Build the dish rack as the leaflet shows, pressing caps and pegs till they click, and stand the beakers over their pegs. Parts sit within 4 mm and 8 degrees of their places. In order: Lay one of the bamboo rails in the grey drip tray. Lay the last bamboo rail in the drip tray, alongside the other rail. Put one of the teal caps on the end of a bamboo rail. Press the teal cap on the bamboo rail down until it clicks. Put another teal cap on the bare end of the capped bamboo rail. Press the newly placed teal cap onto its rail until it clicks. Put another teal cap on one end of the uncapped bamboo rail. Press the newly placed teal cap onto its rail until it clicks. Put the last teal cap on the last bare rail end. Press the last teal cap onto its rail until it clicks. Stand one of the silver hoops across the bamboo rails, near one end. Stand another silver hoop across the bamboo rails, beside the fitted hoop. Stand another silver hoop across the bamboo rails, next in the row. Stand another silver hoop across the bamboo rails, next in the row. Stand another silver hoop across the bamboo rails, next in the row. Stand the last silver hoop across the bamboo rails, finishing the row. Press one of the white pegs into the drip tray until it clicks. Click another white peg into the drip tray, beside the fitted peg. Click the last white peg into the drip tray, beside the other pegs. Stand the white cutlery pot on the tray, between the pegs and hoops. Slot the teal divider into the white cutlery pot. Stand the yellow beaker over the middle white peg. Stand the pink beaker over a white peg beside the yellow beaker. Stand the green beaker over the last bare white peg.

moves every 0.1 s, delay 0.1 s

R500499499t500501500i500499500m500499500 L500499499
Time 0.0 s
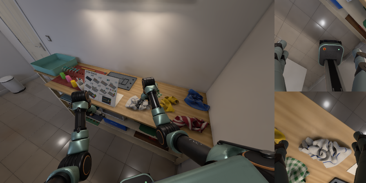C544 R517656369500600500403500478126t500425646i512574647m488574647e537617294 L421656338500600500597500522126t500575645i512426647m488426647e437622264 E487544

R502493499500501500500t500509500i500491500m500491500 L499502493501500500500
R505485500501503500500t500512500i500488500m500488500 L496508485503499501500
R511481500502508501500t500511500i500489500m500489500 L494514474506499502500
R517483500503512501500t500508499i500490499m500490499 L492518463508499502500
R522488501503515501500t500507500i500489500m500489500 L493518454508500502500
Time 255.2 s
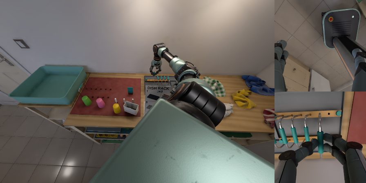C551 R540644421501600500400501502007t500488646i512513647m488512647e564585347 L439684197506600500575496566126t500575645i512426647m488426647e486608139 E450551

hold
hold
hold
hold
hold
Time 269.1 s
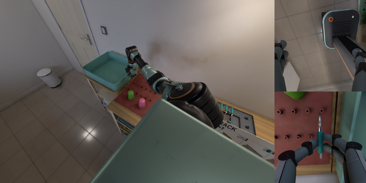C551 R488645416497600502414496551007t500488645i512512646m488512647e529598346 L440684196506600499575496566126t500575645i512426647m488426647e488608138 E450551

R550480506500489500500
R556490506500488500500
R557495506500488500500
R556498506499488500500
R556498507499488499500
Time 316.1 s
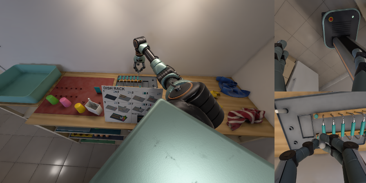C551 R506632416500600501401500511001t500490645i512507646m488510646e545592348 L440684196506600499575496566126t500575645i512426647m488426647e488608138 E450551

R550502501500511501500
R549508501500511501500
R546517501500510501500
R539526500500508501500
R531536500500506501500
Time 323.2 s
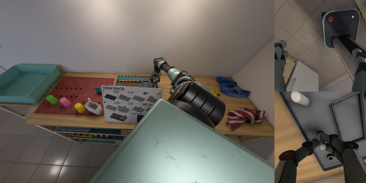C551 R542671418497600501407497536005t500488646i512507647m488514647e562594342 L440684196506600499575496566126t500575645i512426647m488426647e487608139 E450551

Rt500502499i500500499m500498499
Rt500502500i500499500
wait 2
R500495499
R500493499
R500494499
hold
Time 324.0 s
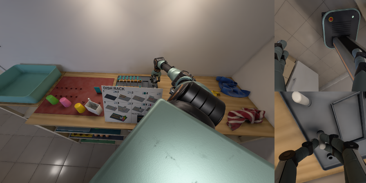C551 R542670418497600501407497536004t500489645i512507646m488513646e563594342 L440684196506600499575496566126t500575645i512426647m488426647e487608138 E450551

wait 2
Rm500499500
Rt500501500
Rt500499500i500501500m500501500
Rt500498500i500503500m500502500
Rt500496500i500504500m500504500
Rt500495500i500505500m500505500
Ri500507500m500503500
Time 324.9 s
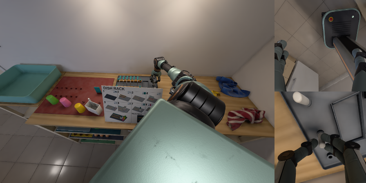C551 R542669418497600501407497536009t500486646i512510646m488516647e563594342 L440684196506600499575496566126t500575645i512426647m488426647e487608138 E450551

Rt500497500m500499500
Rm500499500
hold
Ri500501500
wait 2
R500489498t500495500i500505500m500504500
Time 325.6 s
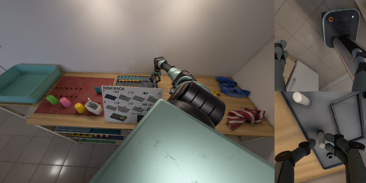C551 R542669418497600501407497536017t500483646i512516646m488517647e563594342 L440684196506600499575496566126t500575645i512426647m488426647e487608138 E450551

R500479498
R499470499t500496500m500504500
R496466499
R485462500
R473461501
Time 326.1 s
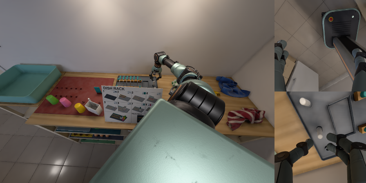C551 R541657418498600501407497536026t500478646i512521646m488521647e568588343 L439684196506600499575496566126t500575645i512426647m488426647e487608139 E450551

R461468503500499499500
R454479504
R449488504499499499500
R447493504499499499500
R447497504500498499500
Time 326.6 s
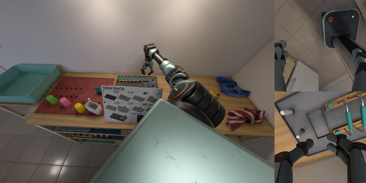C551 R518644420499600500406499535026t500478646i512521646m488521647e554591347 L440684196506600499575496566126t500575645i512426647m488426647e487608138 E450551

R449498504
R450499504500499499500
R455499503500499499500
R465498502
R476498501501499500500
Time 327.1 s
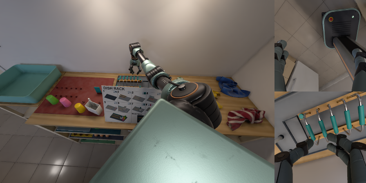C551 R493644423500600500405500533026t500478646i512521646m488521647e526591350 L440684196506600499575496566126t500575645i512426647m488426647e488608138 E450551

R490498500
R498499499
R501499499
hold
B500501500
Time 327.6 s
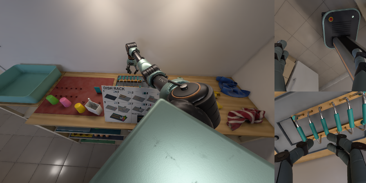C551 R488644423500600500405500532026t500478646i512521646m488521647e520589350 L440684196506600499575496566126t500575645i512426647m488426647e487608138 E450551

B504508504
B510521511
B516535519
B520545524
B523551527
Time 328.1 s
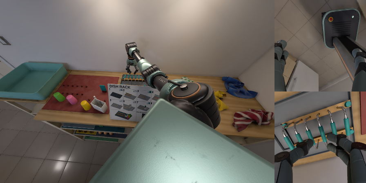C551 R487644423499600500405499532026t500478646i512521646m488521647e521589350 L438684195506600499575496566126t500575645i512426647m488426647e486608138 E450551

B523551527
B520544523
B515533518
B508518510
hold
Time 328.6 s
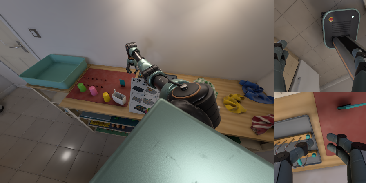C551 R489644424501600501405501532026t500478646i512521646m488521647e524589351 L441685196507600500575495566126t500575645i512426647m488426647e491608140 E450551

hold
hold
hold
hold
hold
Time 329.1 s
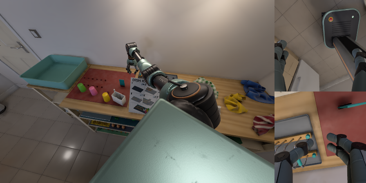C551 R488644423500600500405500532026t500478646i512521646m488521647e519589350 L439684196506600499575496566126t500575645i512426647m488426647e487608138 E450551

hold
hold
hold
hold
R492499493500498500500
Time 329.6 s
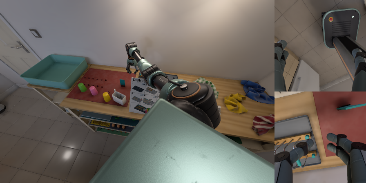C551 R488644423500600500405500532026t500478646i512521646m488521647e519589350 L440684196506600499575496566126t500575645i512426647m488426647e487608138 E450551

R483498485500496500500
R474498477500493500500
R467498472500492500500
R463499469500491500500
R461499467500490500500
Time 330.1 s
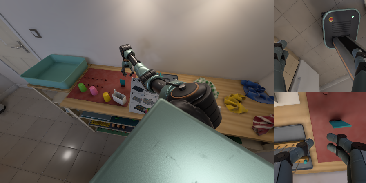C551 R476644414500600500402500522026t500478646i512521646m488521647e517594346 L440684196506600499575496566126t500575645i512426647m488426647e488608138 E450551

R461499467500490500500
R462500468500490500500
R461504468499490500500
R464510470499491500500
R472520476500492500500
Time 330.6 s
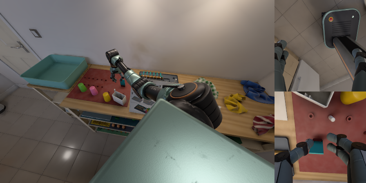C551 R457645399500600500400500505026t500478646i512521646m488521647e506601338 L440684196506600499575496566126t500575645i512426647m488426647e488608139 E450551

R482527484500495500500
R491526491
R498519497
R501511499
hold
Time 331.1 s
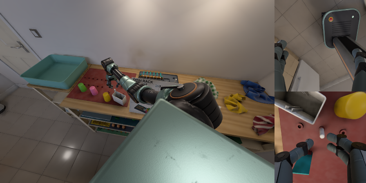C551 R448658391500600500400500498026t500478646i512521646m488521647e501604332 L440684196506600499575496566126t500575645i512426647m488426647e488608138 E450551

hold
hold
R500507500
R500515502
R500519501
R500517500501499501500
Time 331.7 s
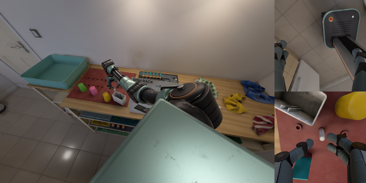C551 R448662392500600500400500498026t500478646i512521646m488521647e500604332 L440684196506600499575496566126t500575645i512426647m488426647e488608139 E450551

R500515499
R501510499
R501504499
R501501499
hold
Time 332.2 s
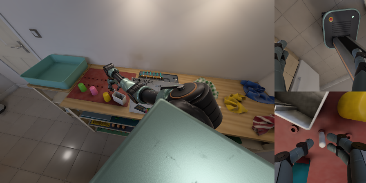C551 R448669392500600500400500497026t500478646i512521646m488521647e500604331 L440684196506600499575496566126t500575645i512426647m488426647e488608138 E450551

hold
Rt500505500i500496500m500496500
Rm500495500
Rt500506500i500496500m500495500
Rt500506500i500495500m500495500
Rt500506500m500495500
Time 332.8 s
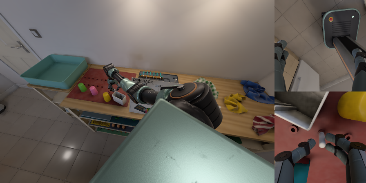C551 R448669392500600500400500497018t500482646i512518646m488517647e500604331 L440684196506600499575496566126t500575645i512426647m488426647e488608138 E450551

Rt500505500i500496500m500495500
Rt500506500i500495500m500495500
Rt500505500m500495500
Rt500506500i500495500m500495500
Rt500503498i500499499m500498499
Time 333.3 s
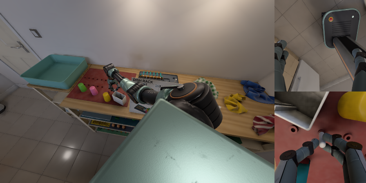C551 R448669392500600500400500497005t500490646i512512647m488511647e500604331 L440684196506600499575496566126t500575645i512426647m488426647e488608138 E450551

Rt500506497i500496498m500495498
Rt500510494i500493496m500492496
Rt500511495i500491497
Ri500491497m500492497
hold
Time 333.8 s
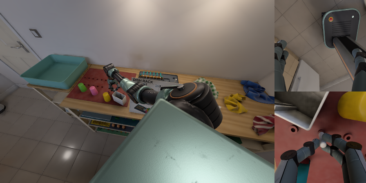C551 R448669392500600500400500497001t500492645i512511646m488509646e500604331 L440684196506600499575496566126t500575645i512426647m488426647e488608138 E450551

hold
R501491499
R501482499
R501476499
R503472500
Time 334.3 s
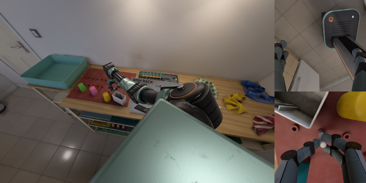C551 R448666392499600500400499497001t500492645i512511646m488509646e500604331 L440684196506600499575496566126t500575645i512426647m488426647e488608138 E450551

R509464502500502500500
R517456505500503500500
R529458508499504500500
R540464512499505500500
R548473514500506500500
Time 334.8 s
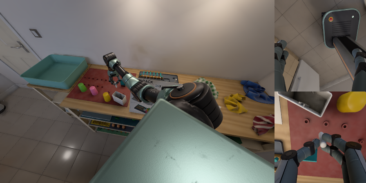C551 R453648394499600501400499500001t500492645i512511646m488509646e507604335 L440684196506600499575496566126t500575645i512426647m488426647e488608139 E450551

R552481515500506501500
R554488516500506501500
R555492517500507500500
R553496516500507500500
R555498516500507500500
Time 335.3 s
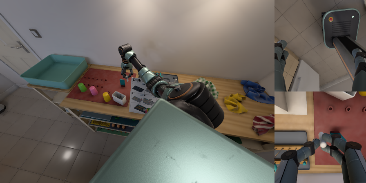C551 R481637403498600501401498512001t500492645i512511646m488509646e530602343 L440684196506600499575496566126t500575645i512426647m488426647e487608138 E450551

R554499516500507501500
R555499517500507501500
R556499517500507501500
R556498516500507501500
R555498516500507500500
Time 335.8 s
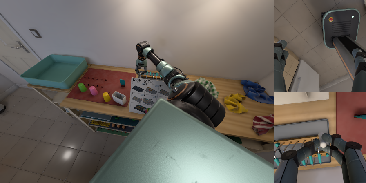C551 R510637412497600501403497525001t500492645i512511646m488509646e555593346 L440684196506600499575496566126t500575645i512426647m488426647e487608138 E450551

R555498516500507500500
R553499516501507501500
R553499516501507501500
R552499515500506500500
R549498514500506500500
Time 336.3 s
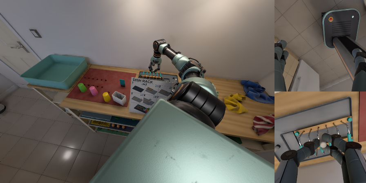C551 R537637420496600502407496536001t500492645i512511646m488509646e570579346 L439684196506600499575496566126t500575645i512426647m488426647e487608138 E450551

R537498511501505500500
R526499507501503500500
R513499503
R504498500500501499500t500509496i500490496m500494497
hold
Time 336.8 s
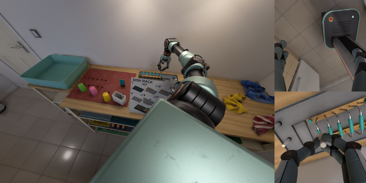C551 R557637427495600503410495544001t500492645i512511646m488509646e571575347 L439684196506600499575496566126t500575645i512426647m488426647e487608138 E450551

R499499498
hold
B496496502
B489488504
B481479507
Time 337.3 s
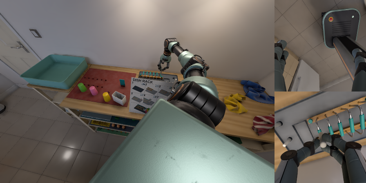C551 R558637427497600502410496544001t500492645i512511646m488509646e572575347 L440684196506600499575496566126t500575645i512426647m488426647e488608138 E450551

B474470510
B467463513
B462457514
B458454515
B457452517
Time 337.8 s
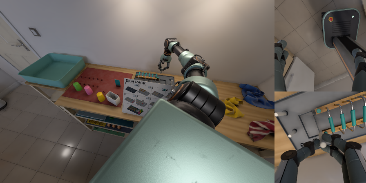C551 R558637427497600503410496544001t500492645i512511646m488509646e572575347 L440684196506600500575496566126t500575645i512426647m488426647e488608138 E450551

B456450517
B456450517
B458453516
B462457515
B467463513
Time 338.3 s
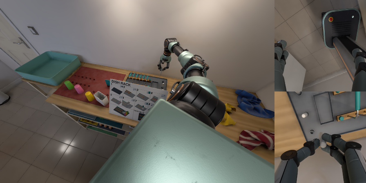C551 R557637427496600502410496544001t500492645i512511646m488509646e571575347 L439684196506600499575496566126t500575645i512426647m488426647e487608138 E450551

B472469511
B479477508
R497498498500500500500 B487486505
B495494502
hold
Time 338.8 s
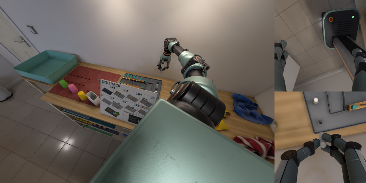C551 R556637427496600502410495544001t500492645i512511646m488509646e570575347 L438684196506600499575496566126t500575645i512426647m488426647e485608138 E450551

hold
hold
hold
hold
R501499499
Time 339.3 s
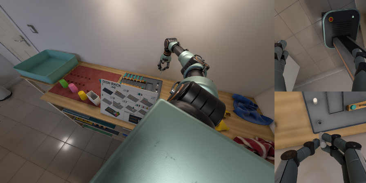C551 R558637427496600502410496544001t500492645i512511646m488509646e572575347 L440684196506600499575496566126t500575645i512426647m488426647e488608138 E450551

hold
hold
hold
hold
R500501499 L500502499
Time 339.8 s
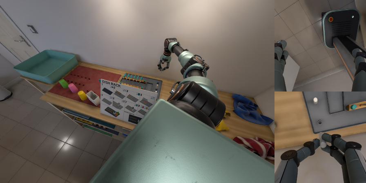C551 R557637427496600502410495544001t500492645i512511646m488509646e571575347 L439684196506600499575496566126t500575645i512426647m488426647e487608138 E450551

R500507499e500509500 L500508499e501508501
R500515499e500517500 L500516499e501517500
R500522498e500523500 L500522499e501522501
R500525499e498524500 L500526499e502523503
R500522499e499523500 L500524499e501522502
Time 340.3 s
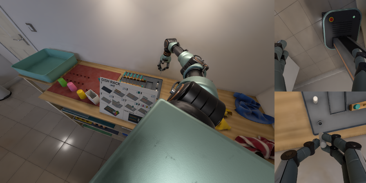C551 R557638427496600502410495544001t500492645i512511646m488509646e571576347 L439685196506600499575496566126t500575645i512426647m488426647e487608139 E450551

R500520499e500521500 L500521499e500522500
R500520498e500522500 L500521499e500522500
R500518498i500489495m500495498e501521500 L500519499e500521499
R500512498e502516500 L500513499e499518498
R500503499
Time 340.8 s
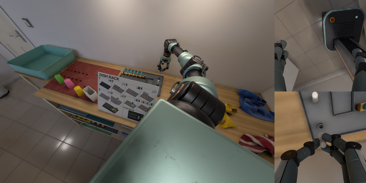C551 R557638427496600502410495544001t500492645i512511646m488509646e571576347 L439685196506600499575496566126t500575645i512426647m488426647e487608139 E450551

hold
Rt500510495i500493497m500493497 L499500499
hold
hold
R497504497
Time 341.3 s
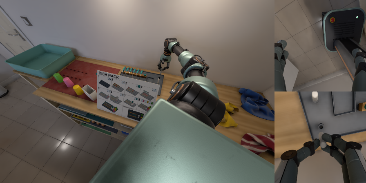C551 R557637427496600502410495544001t500492645i512511646m488509646e571575347 L439684196506600499575496566126t500575645i512426647m488426647e487608138 E450551

R496509495
R497515496
R499517498
R499511499
hold
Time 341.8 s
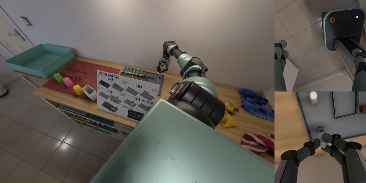C551 R556643426496600502410495544001t500492645i512511646m488509646e570578346 L439684196506600499575496566126t500575645i512426647m488426647e487608139 E450551

hold
hold
R501501498500500501500
R501504499500500502500
R500506499
R499505499
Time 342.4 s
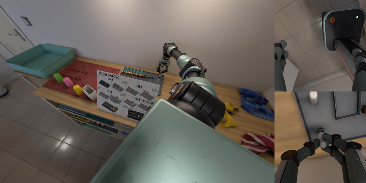C551 R556645426495600502411494544001t500492645i512511646m488509646e570579346 L439684196506600499575496566126t500575645i512426647m488426647e487608139 E450551

R500505499
R500504499
hold
hold
hold
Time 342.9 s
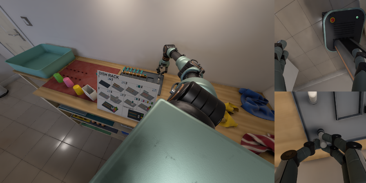C551 R556648426494600502411494544000t500492645i512511646m488508646e569580346 L439684196506600499575496566126t500575645i512426647m488426647e487608139 E450551

hold
R500502499t500511495i500490496m500492497
R500505499t500513494i500488495m500490496
R499507498
R499508498i500489496
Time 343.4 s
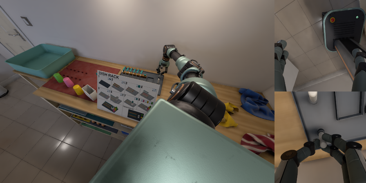C551 R556649426494600502411494544000t500493645i512511646m488508646e568581347 L439684196506600499575496566126t500575645i512426647m488426647e487608139 E450551

R500509499
R500510500
hold
hold
R500505499
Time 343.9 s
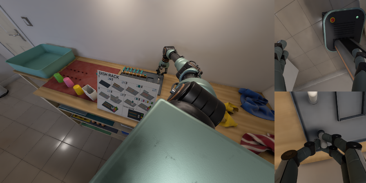C551 R556651427494600503411494544000t500494644i512511646m488506645e567582347 L439684197506600500575496566126t500575645i512426647m488426647e487608139 E450551

hold
hold
R499506499
R499507499
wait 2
R500503499
R499500499
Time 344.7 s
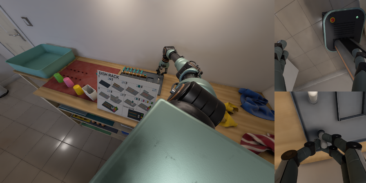C551 R556651427494600503411493544000t500494644i512511646m488506645e567582347 L439684197506600500575496566126t500575645i512426647m488426647e487608139 E450551

hold
R499500499
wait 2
Rt500510495i500490496m500494497
Rt500503498i500495498m500499499
Rt500494501i500501500m500506501
Rt500491501i500503500m500508501
